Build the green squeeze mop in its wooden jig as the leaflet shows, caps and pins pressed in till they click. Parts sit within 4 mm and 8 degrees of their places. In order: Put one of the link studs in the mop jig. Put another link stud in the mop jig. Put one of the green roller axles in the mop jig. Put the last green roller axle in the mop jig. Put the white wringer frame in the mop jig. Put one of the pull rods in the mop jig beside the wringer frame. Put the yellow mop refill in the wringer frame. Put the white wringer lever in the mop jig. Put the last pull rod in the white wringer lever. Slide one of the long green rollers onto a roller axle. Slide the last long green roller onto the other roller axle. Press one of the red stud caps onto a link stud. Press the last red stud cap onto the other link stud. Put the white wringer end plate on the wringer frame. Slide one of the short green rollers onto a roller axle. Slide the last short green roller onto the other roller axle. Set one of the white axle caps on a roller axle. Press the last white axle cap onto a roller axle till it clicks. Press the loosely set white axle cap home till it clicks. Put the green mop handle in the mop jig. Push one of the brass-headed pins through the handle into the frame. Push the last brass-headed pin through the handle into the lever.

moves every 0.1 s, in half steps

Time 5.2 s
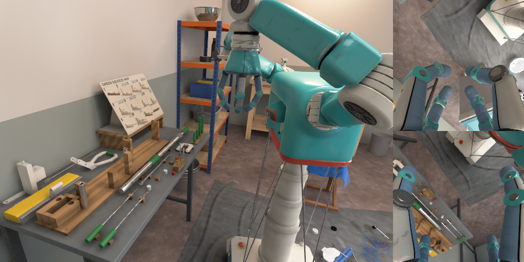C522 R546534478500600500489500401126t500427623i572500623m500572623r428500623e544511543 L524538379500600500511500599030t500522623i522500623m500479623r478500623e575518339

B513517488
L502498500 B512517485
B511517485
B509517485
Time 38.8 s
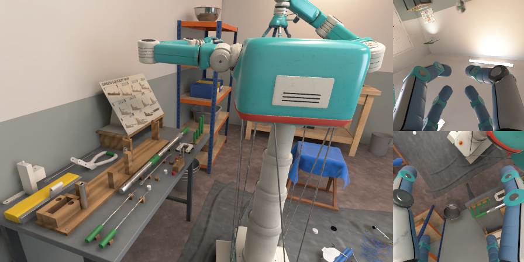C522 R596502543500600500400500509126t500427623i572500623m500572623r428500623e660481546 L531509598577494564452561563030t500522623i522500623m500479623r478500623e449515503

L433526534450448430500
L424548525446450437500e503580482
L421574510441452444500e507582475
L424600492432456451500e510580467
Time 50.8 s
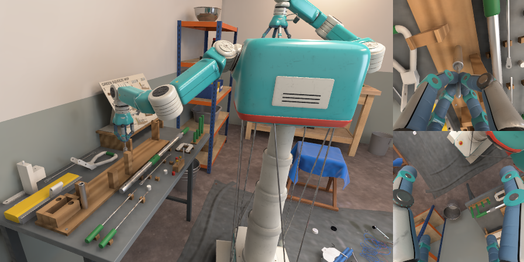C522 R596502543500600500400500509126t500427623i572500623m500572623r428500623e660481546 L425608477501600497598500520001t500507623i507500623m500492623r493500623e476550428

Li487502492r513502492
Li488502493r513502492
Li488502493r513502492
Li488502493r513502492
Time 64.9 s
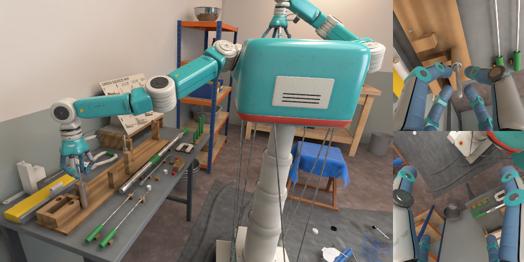C522 R596502543500600500400500509126t500427623i572500623m500572623r428500623e660481546 L408608409508599493598494520027t500520623i520500623m500480623r480500623e473543427

hold
L496478499
L496452501498502500500
L500428500496508501500
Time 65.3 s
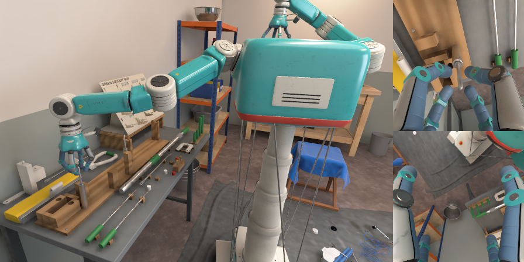C522 R596502543500600500400500509126t500427623i572500623m500572623r428500623e660481546 L408603409508599493598494519027t500520623i521500623m500479623r479500623e473541425

L512418502493514503500e531488465
L536432503487528502500e557502456
L562456505481540503500e576522453
L580478507475546502500e590528455
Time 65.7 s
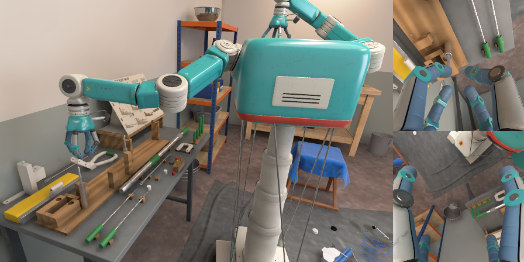C522 R596502543500600500400500509126t500427623i572500623m500572623r428500623e660481546 L415589410503598482600497500027t500520623i521500623m500479623r479500623e485541416

L588496510474548499500e592528462
L581520511474550497500e581536478
L565540510472548495500e567550498
L545558508471548493500e551552511
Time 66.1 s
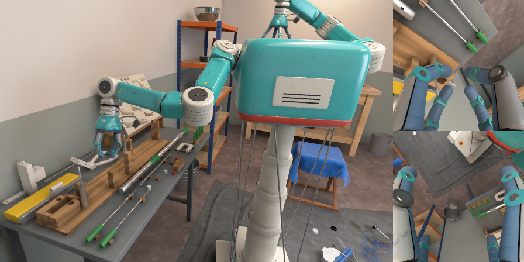C522 R597502543500600500400500509126t500427623i572500623m500572623r428500623e660481546 L433593412495593463593491465027t500520623i521500623m500479623r479500623e504549411

L533574506469546490500e541554520
L522586504470544488500e533558529
L516592503470544488500e526556533
L510590502470540488500e520552534
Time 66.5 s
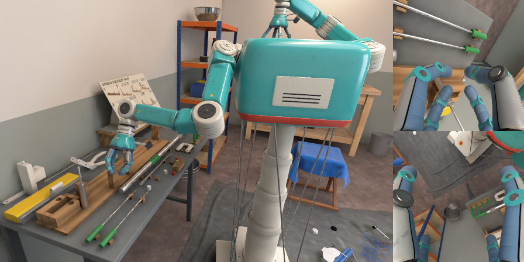C522 R596502543500600500400500509126t500427623i572500623m500572623r428500623e660481546 L438611413487583446575472440027t500520623i521500623m500479623r479500623e512561416

L508582501472532487500e509538528
L506570501476526487500
L504558499479522490500
L502546500485518491500
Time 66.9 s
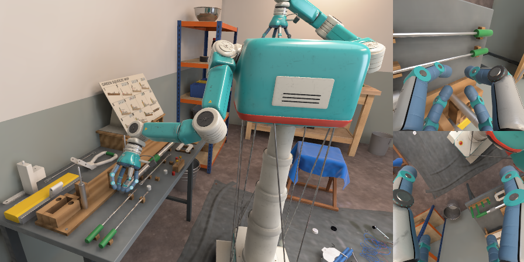C522 R596502543500600500400500509126t500427623i572500623m500572623r428500623e660481546 L440626413481573434557454432027t500520623i521500623m500479623r479500623e513567420

L502536500489514494500
L500520498492508497500
L500506498
hold
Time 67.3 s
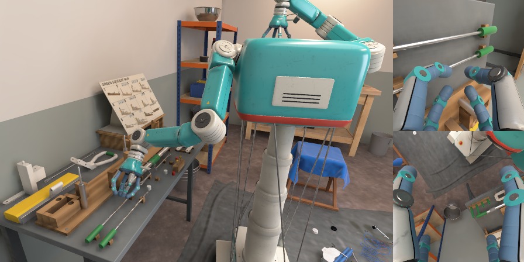C522 R596502543500600500400500509126t500427623i572500623m500572623r428500623e660481546 L440631413479570431551448431027t500520623i521500623m500479623r479500623e512568422

hold
hold
hold
hold
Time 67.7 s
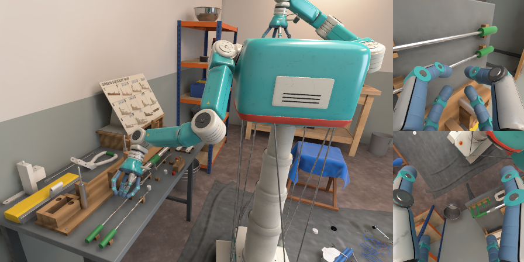C522 R596502543500600500400500509126t500427623i572500623m500572623r428500623e660481546 L440631413479570432551448431027t500520623i521500623m500479623r479500623e513568422

L500500498
hold
hold
L492514486
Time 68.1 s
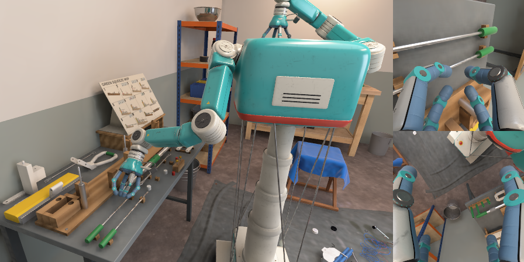C522 R596502543500600500400500509126t500427623i572500623m500572623r428500623e660481546 L440631413479570432551448431027t500520623i521500623m500479623r479500623e513568422

L485530471
L482538464498498500500
L485538463
L487530469
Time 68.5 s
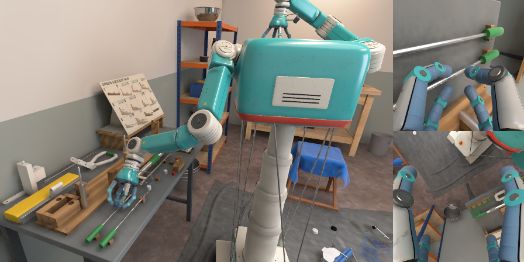C522 R596502543500600500400500509126t500427623i572500623m500572623r428500623e660481546 L437639406480569431551447432027t500520623i521500623m500479623r479500623e509569424

L492522476
L497512485
hold
hold
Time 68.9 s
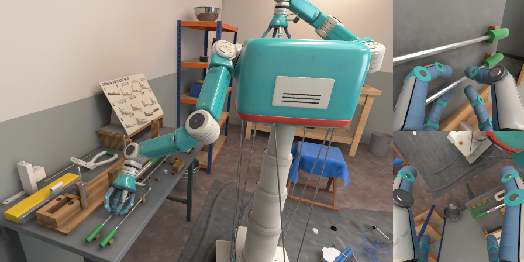C522 R596502543500600500400500509126t500427623i572500623m500572623r428500623e660481546 L436642403480569431551447432027t500520623i521500623m500479623r479500623e508570425

Lt500497500i496500500m500504500r503500500
Lt500496500i495500500r504500500
Lm500504500r504500500
Lt500496500i495500500m500505500r504500500
